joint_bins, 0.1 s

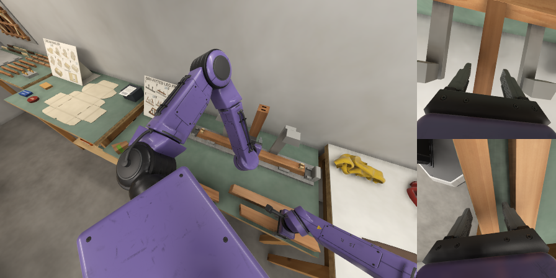R joints 90 20 43 104 62 53 -42, 380 -96 46, 0 0 -100, 89 46 0, 68. L joints 115 23 26 122 -1 99 -60, 530 253 238, 80 42 -42, -46 89 0, 67. Torso joints 821. Base. Head 52 54. Camera 95 58 807, 36 46 -81, 79 -62 0

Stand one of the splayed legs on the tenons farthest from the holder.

128 127 128 127 129 128 127 76 128 128 128 128 128 128 128 181 128 128 128 128 128 128
